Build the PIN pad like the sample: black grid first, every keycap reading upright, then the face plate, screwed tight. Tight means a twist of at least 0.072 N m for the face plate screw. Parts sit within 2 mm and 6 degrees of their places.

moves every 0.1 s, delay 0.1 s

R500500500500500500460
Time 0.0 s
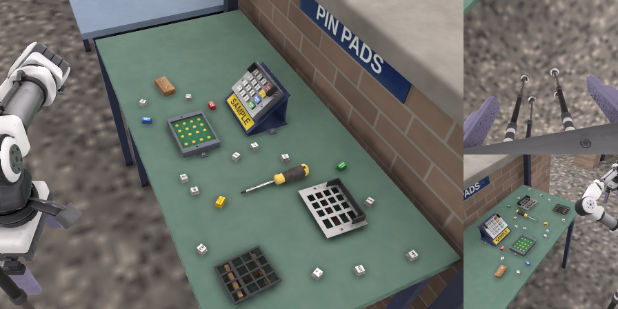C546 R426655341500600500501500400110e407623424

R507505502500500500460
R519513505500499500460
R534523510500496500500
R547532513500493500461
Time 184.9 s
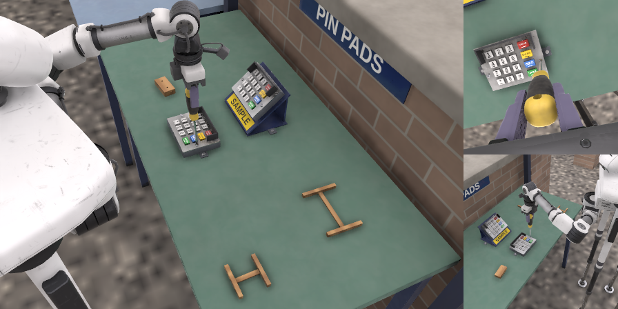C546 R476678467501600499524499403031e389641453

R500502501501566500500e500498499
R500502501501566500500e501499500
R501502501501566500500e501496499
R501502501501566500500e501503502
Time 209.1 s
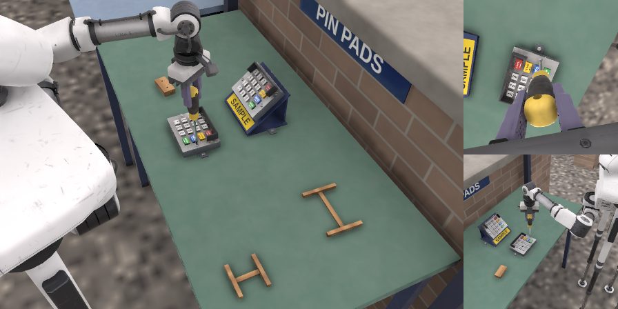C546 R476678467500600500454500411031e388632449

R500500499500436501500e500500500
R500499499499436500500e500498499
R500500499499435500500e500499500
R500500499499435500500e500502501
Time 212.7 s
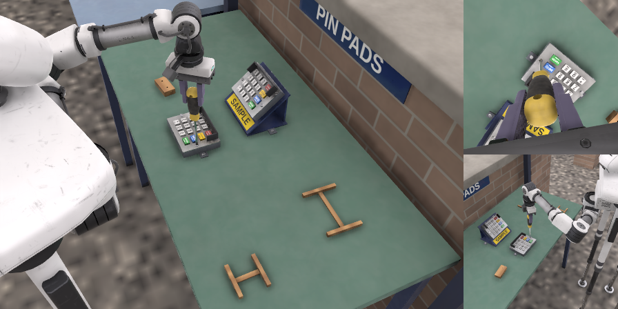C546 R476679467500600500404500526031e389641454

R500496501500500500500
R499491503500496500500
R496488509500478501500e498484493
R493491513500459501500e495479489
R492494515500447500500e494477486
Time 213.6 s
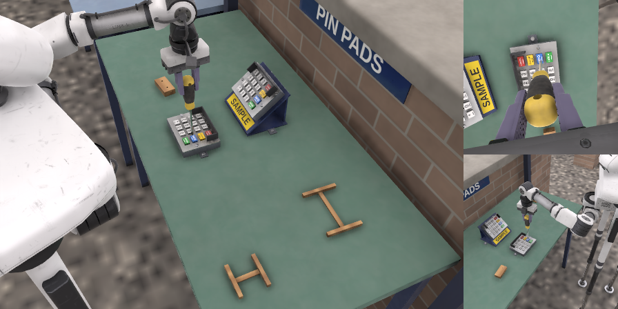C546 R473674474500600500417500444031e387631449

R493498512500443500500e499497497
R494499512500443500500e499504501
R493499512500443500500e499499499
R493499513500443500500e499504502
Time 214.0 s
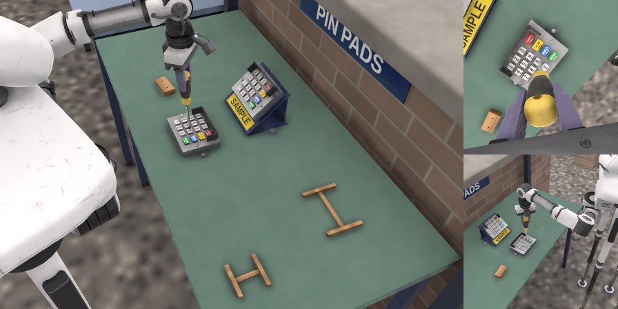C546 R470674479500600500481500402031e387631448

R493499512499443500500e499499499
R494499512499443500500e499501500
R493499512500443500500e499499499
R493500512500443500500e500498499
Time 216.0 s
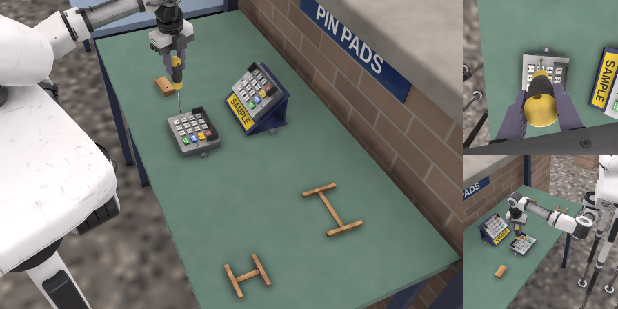C546 R462677498500600500575500566031e387634450

R500505500500503500500
R500503500500523500500
R500502500501545500500e500512505
R500502500501558500500
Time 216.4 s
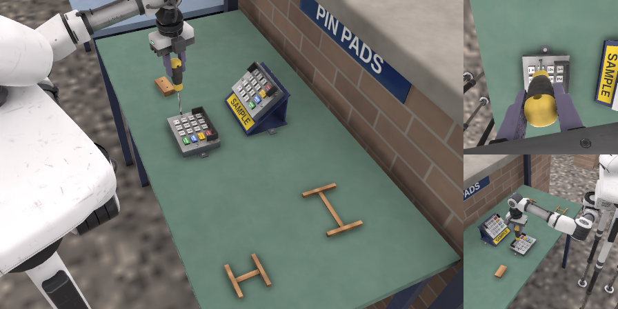C546 R462678498500600500586500551031e387636450

R500501500501560501500e501514506
R500501501501561501500
R499501501500561500500e501504502
R499501501500561500500e500498499
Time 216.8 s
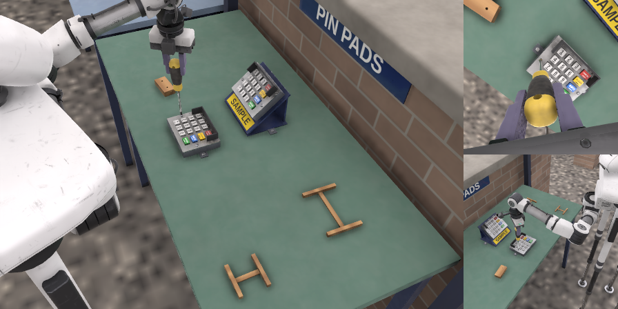C546 R462678498500600500596500471031e387642453

R500501501501561500500e500500500
R500501501501561501500e500497499
R500501501501561501500e501498500
R500501501501561501500e500503501
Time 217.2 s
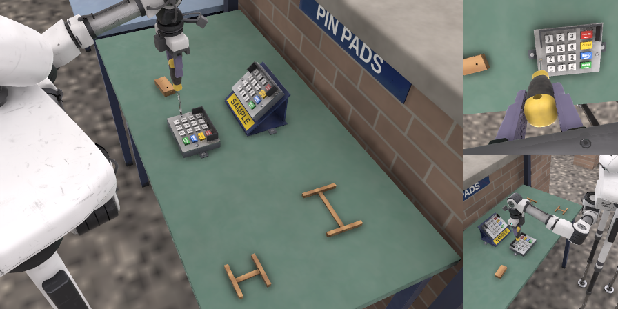C546 R462678498500600499542499409031e387642453

R500501501501561501500e501499500
R500501501501561501500e500498499
R500501500502561500500e499502500
R501501500502561500500e499499499
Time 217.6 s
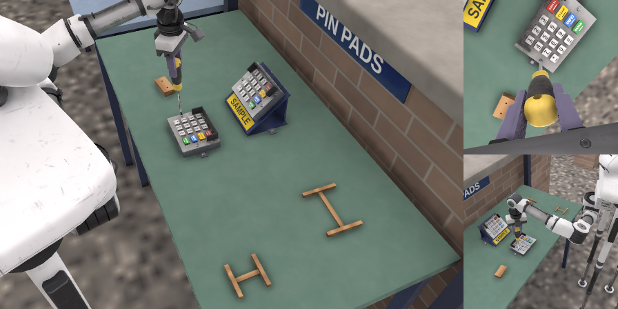C546 R462678498500600499461499408031e387641453

R501501501501561500500e500497499
R501501501501561500500
R501501500501561500500e499501500
R501501500501561500500e499498499
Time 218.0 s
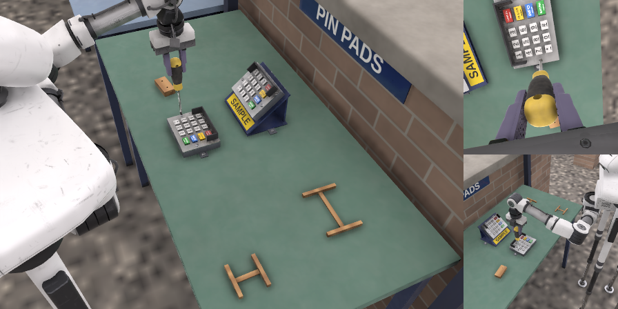C546 R462678498500600500405500467031e387642453

R500501500501560500500e499502500
R501501500501561500500e500512504
R500501500501557500500
R500501500501538500500e500509503
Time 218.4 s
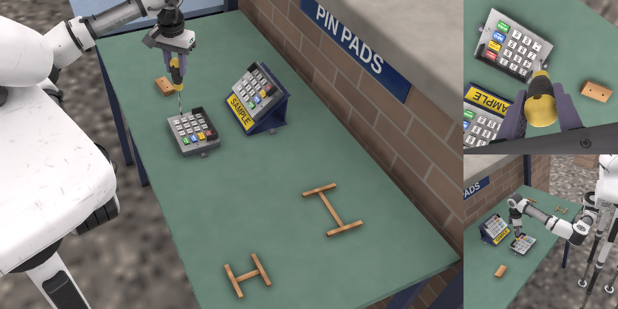C546 R462678498500600500412500548031e388643454

hold
hold
R500501501500500500500
hold
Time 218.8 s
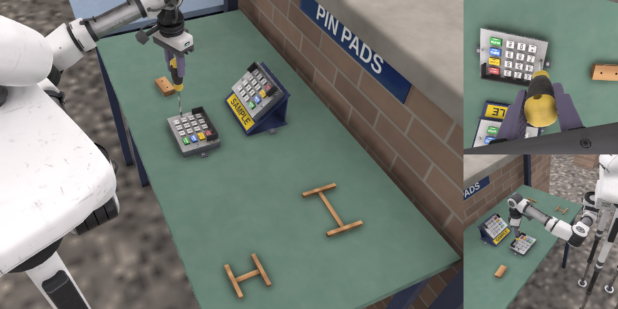C546 R462678498500600500426500567031e388645454

hold
R500499500
R499498499501496500500
R499498499500475500500e497493496
R499498500500452499500
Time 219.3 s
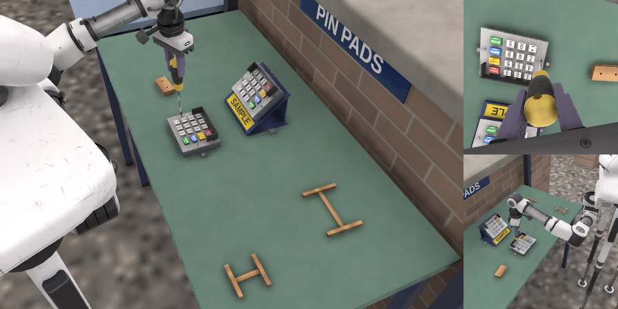C546 R462678498500600500423500564031e388645454

R499499501499438500500e499485494
R500500501499436500500
R500500500500435500500e500482493
R499499500500435500500
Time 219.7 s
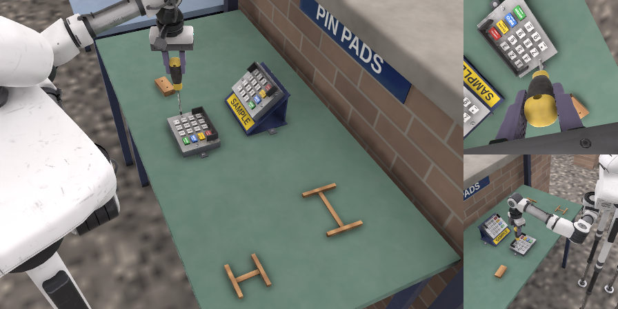C546 R462678498500600500401500487031e387641452

R499499500500435500500e500480492
R499500501499435500500
R499500500499436500500e501490496
R499500500500436500500
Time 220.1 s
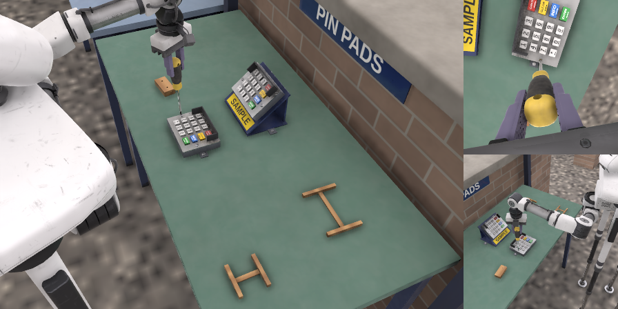C546 R462677498500600500448500414031e387634450

R500500499500435501500e500498499
R500500500499435501500
R499500500499435500500e500498499
R499500499499435500500e499502500
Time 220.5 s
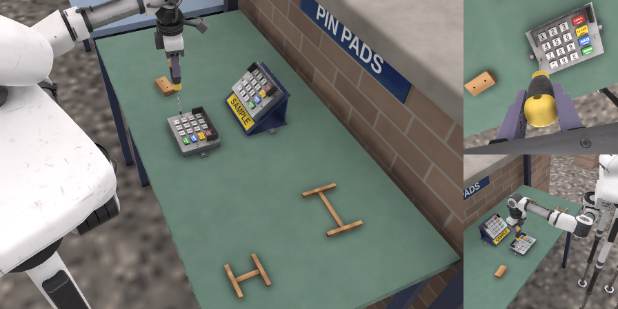C546 R462677498500600500534500406031e387632449

R499500499500435500500
R500500499499435501500e500502501
R500500500499435500500
R500500500499435500500e500504502
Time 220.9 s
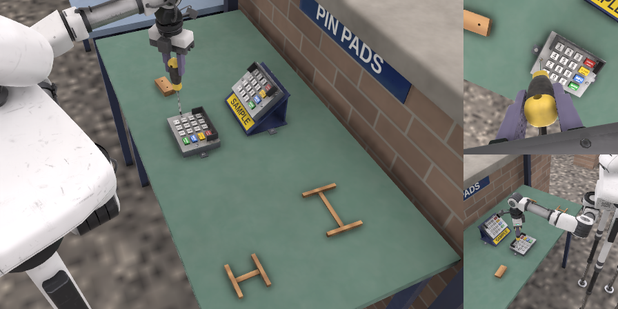C546 R462677498500600500595500467031e387632449

R500500500499435500500
R500500499499435500500e500501500
R500500499499435500500e500498499
R500501499500440500500e499501500
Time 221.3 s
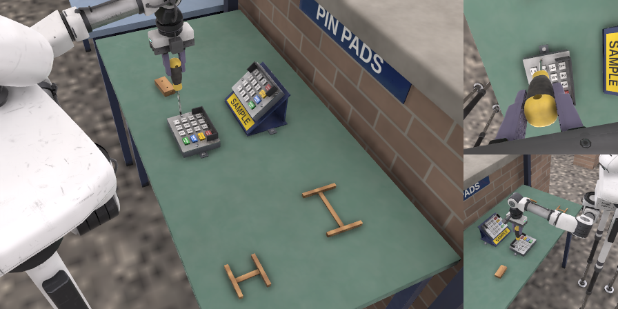C546 R462677498500600500585500553031e387632449

R500502500500460500500e500505503
R500504500500487500500
R500503500500521501500
R499502500500548501500e501511505
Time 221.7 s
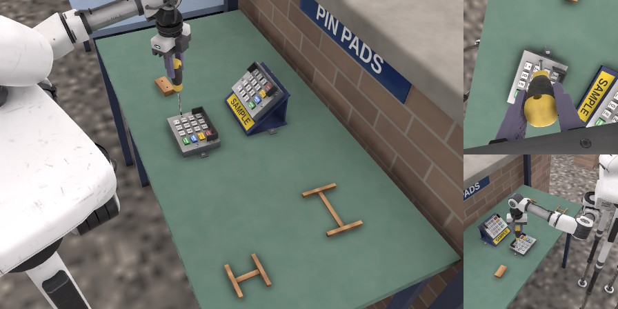C546 R462678498501600500555499583031e386634449

R499502500500562501500e501513506
R499502500500566501500e501513506
R499502500500566502500
R499502501500566502500e502514506
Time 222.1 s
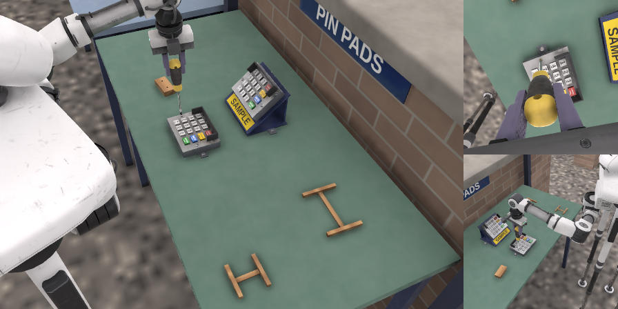C546 R462678498501600500599499517031e386639451

R499502501500566501500e501501501
R499502501500566501500e501498500
R499502500501566502500e501502501
R500502500501566502500e501499500
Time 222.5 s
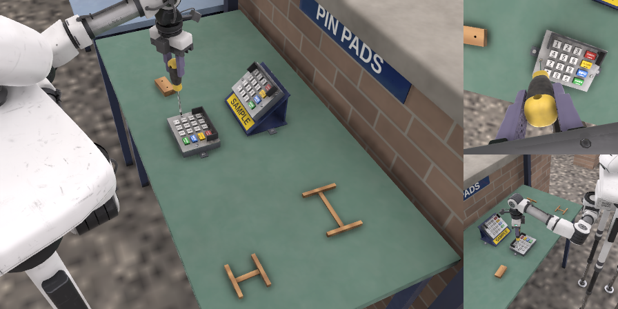C546 R462678498501600500575499434031e386642452

R500502501501566502500e501499500
R499502501500566502500e501496499
R499502501500566501500e500498499
R500502501501566501500e500502501
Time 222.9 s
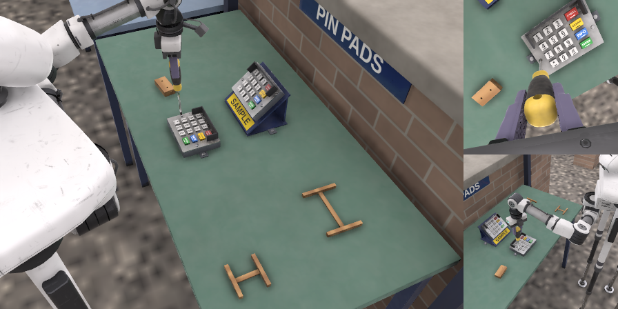C546 R462678498500600500495500400031e387642453

R500502500501565501500e500499500
R500502500501565502500e501499500
R500502500501566501500e500503501
R500502500501566501500e500500500
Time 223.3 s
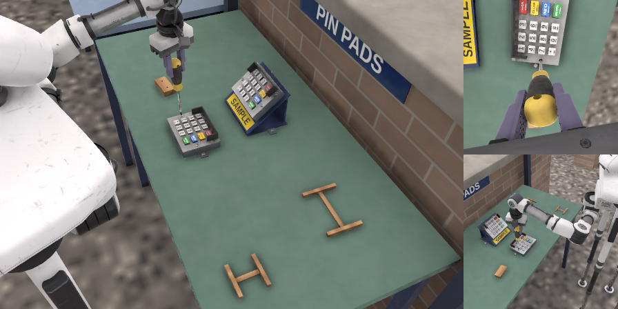C546 R462678498500600500420500441031e387641453

R500502500501566501500e501498500
R500502500501566501500e500504501
R500502500501566501500
R500502500500562501500e501508503
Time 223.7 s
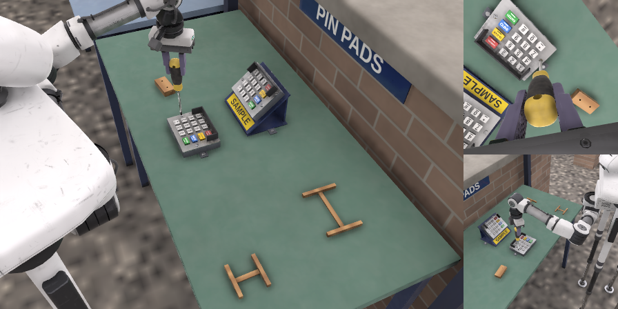C546 R462678498500600501403500526031e387642453

R500502500500541501500
R500502500500518501500
Re500499500
hold
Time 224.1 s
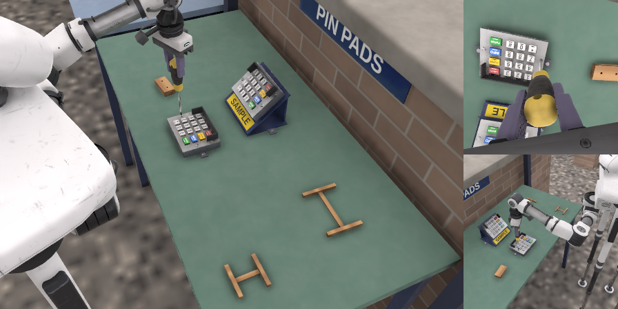C546 R462678498500600501426500567031e387645454

hold
R500500500
R500498500500496501500
R500498501500476500500e500491497
R499498501500453500500
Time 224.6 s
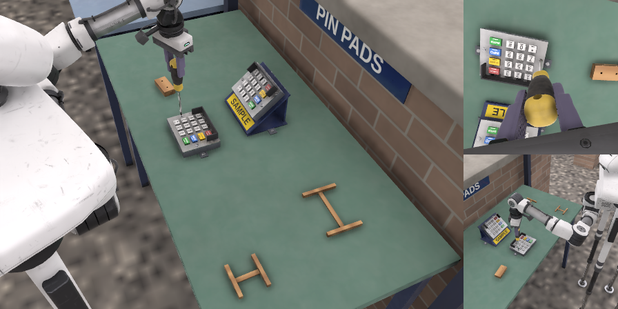C546 R462678498500600500425500566031e387644454

R499499501500438500500e500483494
R500500500500435500500e500482493
R499500500500435500500e500481492
R499500500500435500500e500482492
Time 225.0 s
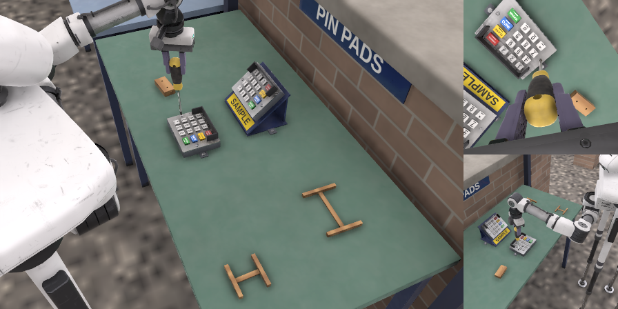C546 R462678498500600500400500498031e387638451

R499499501500435500500
R499500500500435500500e501493498
R499500500500436500500
R499501500500436500500e500500500
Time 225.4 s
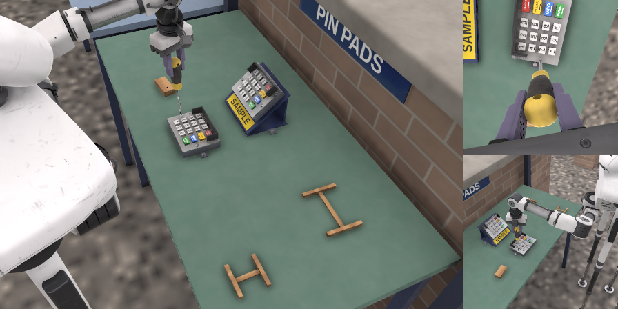C546 R462678498500600500431500428031e387633449

R499500500499435500500
R500500500499435500500e501498499
R500500500499435500500e500500500
R500500499500435500500
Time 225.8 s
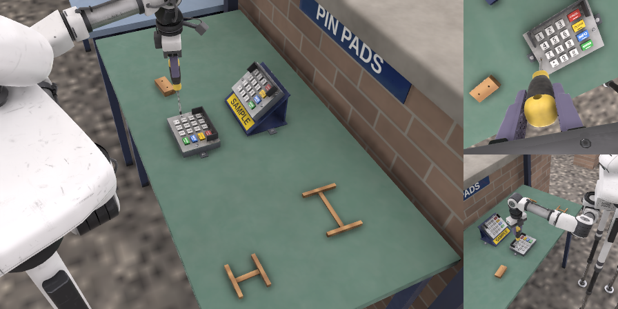C546 R462678498500600500523500403031e387632449

R500500499500435500500e499503501
R499500499499435500500
R500500500499435500500e500504502
R500500500499435500500
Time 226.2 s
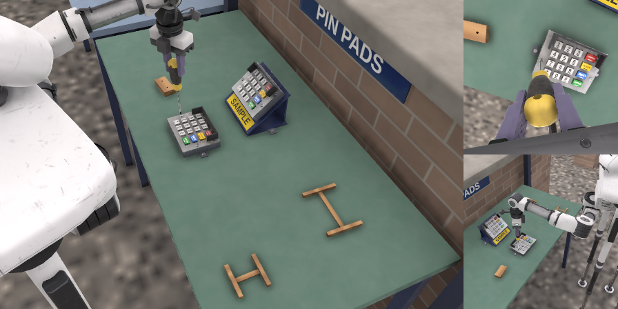C546 R462678498500600500590500457031e387633449

R500500499499435500500e500504502
R500500499499435500500
R500500500499435500500e500502501
R500501500499439500500
